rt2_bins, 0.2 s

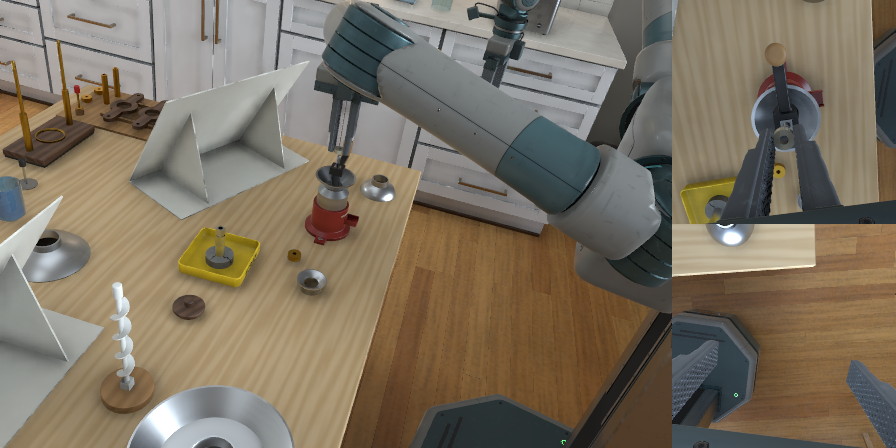R 419 -369 258, 0 0 -100, 0 -100 0, 128. L 625 -24 210, 0 0 -100, -98 -21 0, 19. Base. Camera 218 970 791, 29 -76 -59, -88 -45 14

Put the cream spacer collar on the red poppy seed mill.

0 128 128 128 128 128 128 0 127 128 126 128 128 128 255 128 128 128
